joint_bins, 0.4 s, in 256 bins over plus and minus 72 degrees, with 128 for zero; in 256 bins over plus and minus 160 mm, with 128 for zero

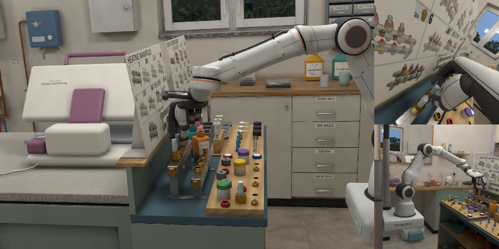R joints -13 21 88 -77 76 81, 733 -21 1033, 20 -17 -97, 41 -88 24, 31, tips 14 41 176, 35 91 178, 9 96 179, -14 59 81, -32 59 73. Torso joints 442. Base. Camera 450 1349 1435, 17 -95 -25, -98 -17 -5

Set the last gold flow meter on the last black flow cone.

121 128 115 124 165 120 64 132 127 128 127 129 128 128 127 127 128 126 135 128 126 134 128 128 128 128
